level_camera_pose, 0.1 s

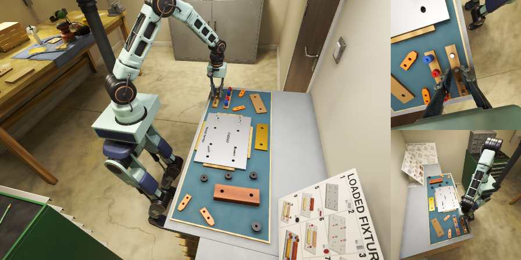R 67 724 990, -1 100 0, -97 -1 25, 28. Base. Camera 786, -6 72 69, 100 8 0
R517681497499600500403499525028 B500500500

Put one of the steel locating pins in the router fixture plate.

R516684497500600500403500525028
